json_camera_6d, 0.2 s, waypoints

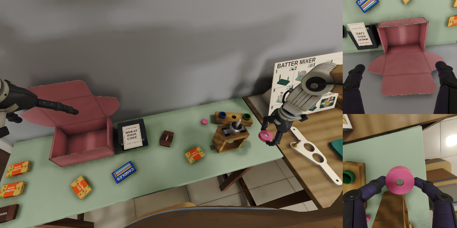R 399 90 675, 0 60 80, 0 80 -60, 45, tips 0 -31 146, 0 31 146. L -351 4 448, -6 31 95, -98 15 -11, 126, tips 0 75 146, 0 -74 147. Base. Camera 691, 0 -61 -80
{"right": {"position": [0.399, 0.090, 0.675], "rotation": [1.000, 0.005, 0.001, -0.003, 0.801, -0.599], "gripper": 0.045, "thumb": [0.000, -0.031, 0.146], "index": [0.000, 0.031, 0.146]}, "left": {"position": [-0.351, 0.004, 0.448], "rotation": [0.177, 0.940, -0.290, -0.982, 0.149, -0.114], "gripper": 0.126, "thumb": [0.000, 0.075, 0.146], "index": [0.000, -0.074, 0.147]}, "base": [0.000, 0.000, 0.000]}

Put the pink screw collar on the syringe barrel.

{"right": {"position": [0.372, 0.066, 0.638], "rotation": [0.964, -0.212, 0.158, 0.264, 0.766, -0.586], "gripper": 0.031, "thumb": [0.000, -0.013, 0.141], "index": [0.000, 0.006, 0.139]}, "left": {"position": [-0.351, 0.004, 0.448], "rotation": [0.170, 0.941, -0.293, -0.984, 0.144, -0.108], "gripper": 0.126, "thumb": [0.000, 0.075, 0.146], "index": [0.000, -0.074, 0.147]}, "base": [0.000, 0.000, 0.000]}
